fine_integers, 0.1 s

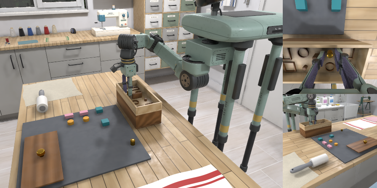R 543 -94 105, 0 0 -100, 0 -100 0, 29. Base. Camera 871 841 585, -35 -82 -45, -92 39 0
54333,-9379,10518,31404,54,-43,2919,0,0,0

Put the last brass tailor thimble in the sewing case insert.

54479,-8949,13064,31407,59,-30,2923,-20,14,0
